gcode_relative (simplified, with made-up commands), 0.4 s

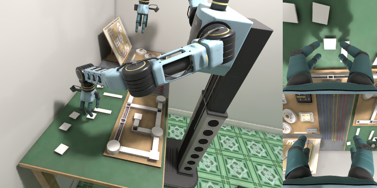R 390 -265 361, 0 0 -100, 0 100 0, 112, tips 19 -66 131, 19 66 131, -19 66 131, -19 -66 131. L 547 211 58, 0 0 -100, -6 -100 0, 48, tips 19 32 131, 19 -32 131, -19 -32 131, -19 32 131. Base. Camera 261 776 658, 6 -79 -62, -98 -15 10

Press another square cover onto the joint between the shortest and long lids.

T2 G91 G1 X0.5 Y0.2 Z-12.4 A0.0 B0.2 C0.1 S48.3
